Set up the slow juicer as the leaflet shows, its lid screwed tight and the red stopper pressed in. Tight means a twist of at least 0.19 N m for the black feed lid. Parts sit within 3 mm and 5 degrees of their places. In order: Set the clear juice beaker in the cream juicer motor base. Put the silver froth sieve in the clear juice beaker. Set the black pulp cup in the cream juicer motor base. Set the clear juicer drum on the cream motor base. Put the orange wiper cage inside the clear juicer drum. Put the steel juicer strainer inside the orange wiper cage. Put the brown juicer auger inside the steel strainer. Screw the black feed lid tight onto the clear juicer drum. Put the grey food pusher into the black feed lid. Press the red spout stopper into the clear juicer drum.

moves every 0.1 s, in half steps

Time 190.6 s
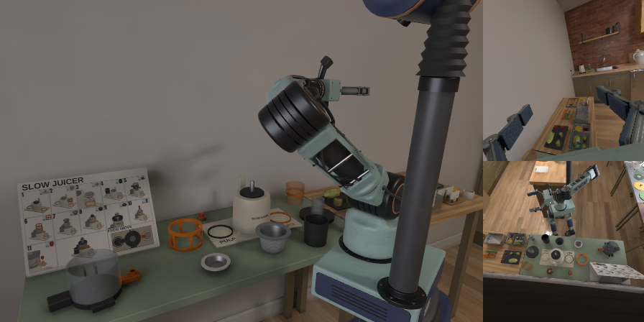C517 R584523523570507571571495430138e520522387

hold
B499498495
B498492483
B496485467
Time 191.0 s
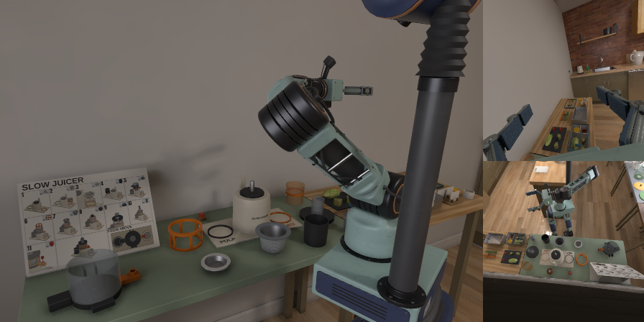C517 R589523524573507568569495428138e521522389

B494479452
B492473440
B491470432
B491469431
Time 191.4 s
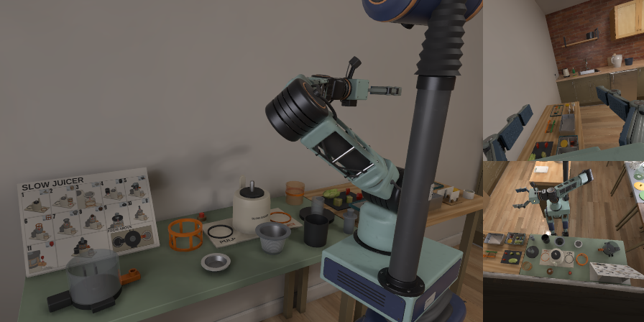C517 R617523529584507554554495416138e525522406

B491471433
B492475442
B494480454
B496485467
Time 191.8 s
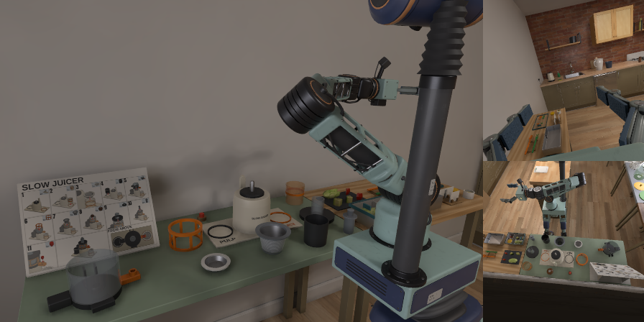C517 R643523528592507540540495408138e532522424

B498493484
hold
hold
hold
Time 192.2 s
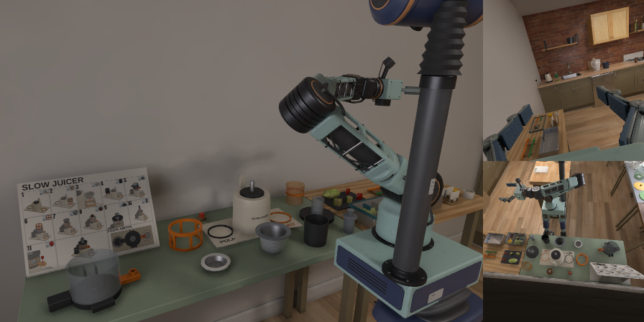C517 R645523527592507538539495408138e534522426

hold
hold
hold
Re494508503
Re485518511
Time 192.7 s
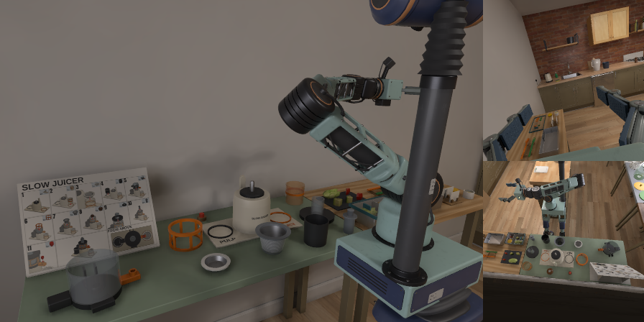C517 R645523527592507538539495408138e533523426

Re483522514
R499508510499496506500
R498520526501490516500
R495536550499482530500
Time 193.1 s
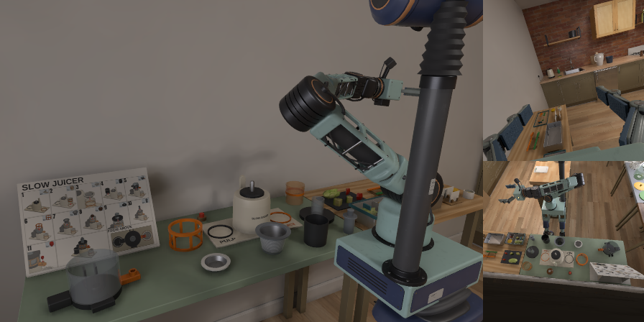C517 R645526531589515543543498410138e534522427

R487554573496474542500
R478566588492472545500
R472570590488472541500
R462572591485470537500e610418532
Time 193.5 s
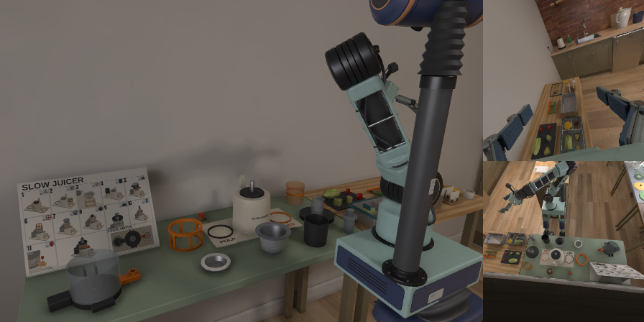C517 R639540550570544557560508420138e556500428

R456572588483470535500e596436547
R452572584481472528500e595448557
R449572580482472522500e615450561
R447570575482472518500e639456563
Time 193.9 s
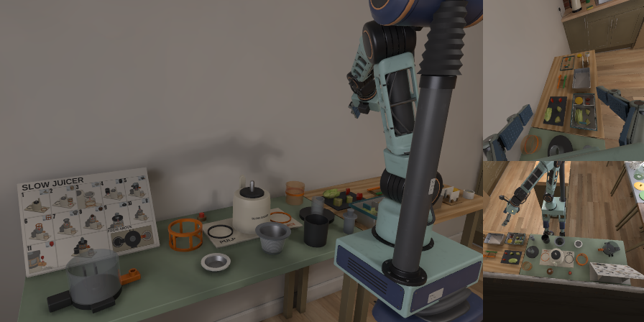C517 R629556568547564561573511432138e578488440

R447568569482472516500e654468570
R444566565483472512482e665486581
R444566563485474511500e656506593
R440570563485474509500
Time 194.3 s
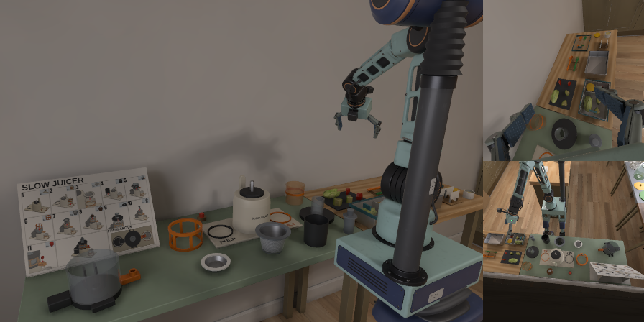C517 R617570581529575559584510446127e612484458

R434578562485470507500
R434576560488470505500
R432576558490470503500
R430578558490468503500
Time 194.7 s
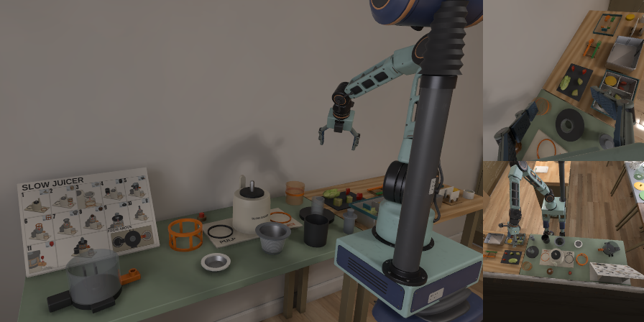C517 R602587595514582556593507465120e629494481

R431578556492468501500
R431576554494468499500
R429578552498468498500
R431580552500466498500e503568577
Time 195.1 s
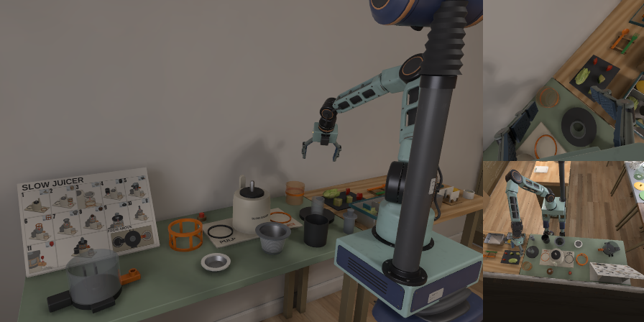C517 R586604606503584554599505488120e631508501

R433578552502466498500e500570570
R433578556506466499500e490572567
R439578555510470497500
R447574551510472497500
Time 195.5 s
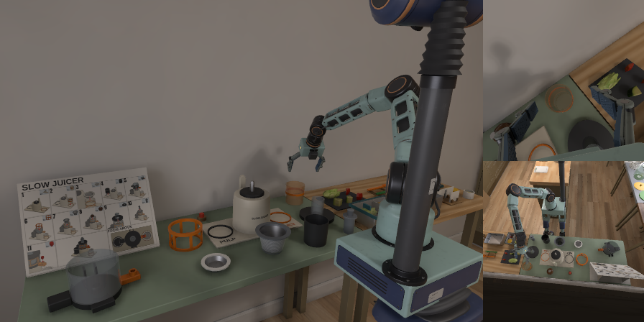C517 R572622618492583556599502512120e629524516

R464558543510478497500
R479540530508486499500
R493514513506494501500
R502502504
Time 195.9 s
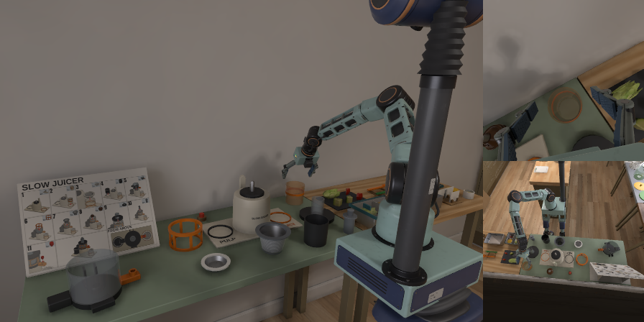C517 R568630623488580559598500521120e625532522

hold
hold
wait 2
R500498500
hold
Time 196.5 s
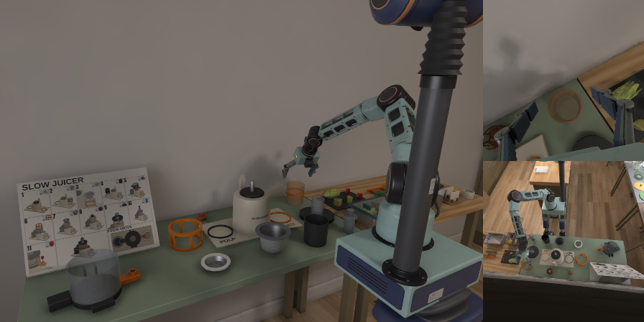C517 R568629623488580559598500520120e626532522

R500498502
hold
R500500500
hold
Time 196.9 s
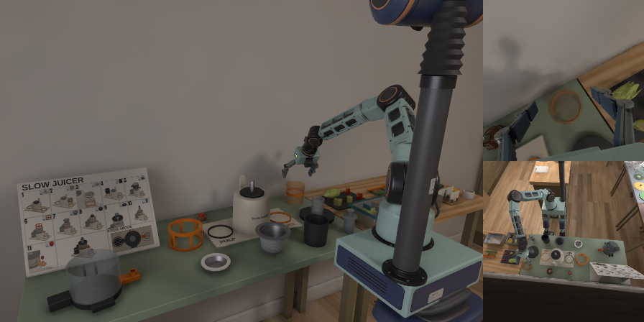C517 R568629623487580559598500521120e626532522

R498510500
R496524500500498500500
R492538499
R492546499
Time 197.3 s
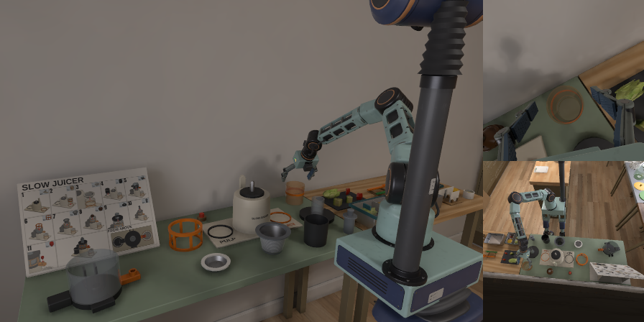C517 R567635623487580559598500521120e625534524

R494552499
R498554500
R500548500e499530512
R500538500
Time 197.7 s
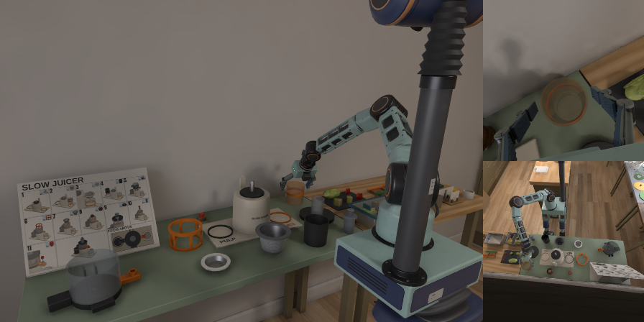C517 R566646623487580559598500521120e623540527

R502524500
hold
hold
R500500500500500500465
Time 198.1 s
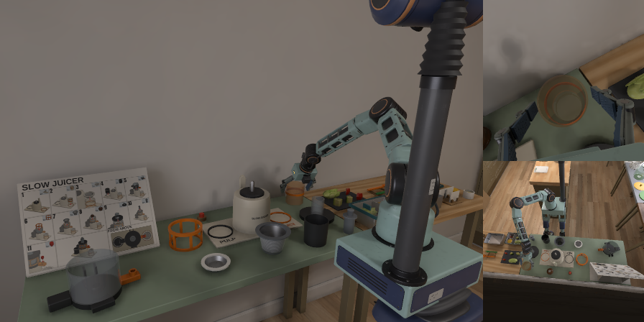C517 R566648623487580559598500521120e623542527

hold
hold
hold
hold
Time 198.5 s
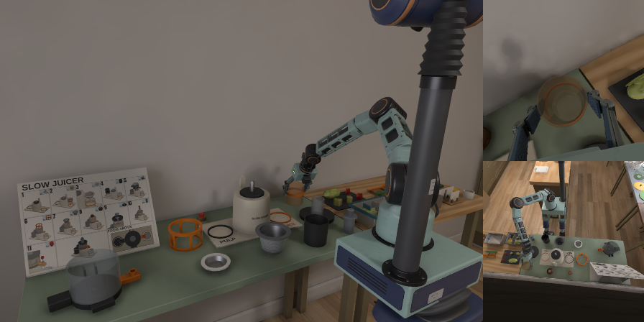C517 R566648623487580559598500521089e623542527

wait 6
R498502498
hold
hold
R500502500
hold
